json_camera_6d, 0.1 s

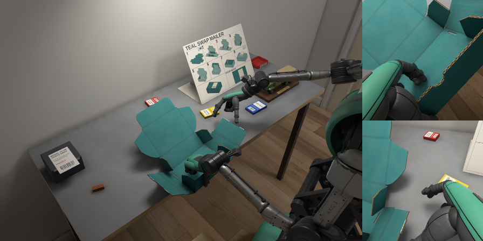R 194 -14 1303, -29 96 5, -73 -25 63, 96, tips 15 -12 123, 24 104 125, 6 106 125, -10 40 66, -22 39 60. L 69 211 1137, -2 75 66, 51 58 -64, 66, tips 15 -2 124, 24 -82 125, 6 -84 125, -9 -40 65, -22 -39 58. Base. Camera 919, 0 -76 -65
{"right": {"position": [0.194, -0.014, 1.303], "rotation": [-0.616, -0.149, -0.773, -0.732, -0.255, 0.632], "gripper": 0.096, "thumb": [0.015, -0.012, 0.123], "index": [0.024, 0.104, 0.125], "middle": [0.006, 0.106, 0.125], "ring": [-0.010, 0.040, 0.066], "little": [-0.022, 0.039, 0.060]}, "left": {"position": [0.069, 0.211, 1.137], "rotation": [0.863, -0.325, 0.387, 0.505, 0.578, -0.641], "gripper": 0.066, "thumb": [0.015, -0.002, 0.124], "index": [0.024, -0.082, 0.125], "middle": [0.006, -0.084, 0.125], "ring": [-0.009, -0.040, 0.065], "little": [-0.022, -0.039, 0.058]}, "base": [0.000, 0.000, 0.000]}

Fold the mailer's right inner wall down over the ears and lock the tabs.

{"right": {"position": [0.178, 0.006, 1.302], "rotation": [-0.574, -0.237, -0.784, -0.743, -0.252, 0.620], "gripper": 0.096, "thumb": [0.015, -0.012, 0.123], "index": [0.024, 0.106, 0.125], "middle": [0.006, 0.106, 0.125], "ring": [-0.010, 0.040, 0.066], "little": [-0.021, 0.039, 0.060]}, "left": {"position": [0.069, 0.224, 1.145], "rotation": [0.862, -0.325, 0.388, 0.506, 0.544, -0.669], "gripper": 0.068, "thumb": [0.015, -0.004, 0.124], "index": [0.024, -0.088, 0.126], "middle": [0.006, -0.086, 0.125], "ring": [-0.009, -0.040, 0.065], "little": [-0.021, -0.039, 0.058]}, "base": [0.000, 0.000, 0.000]}
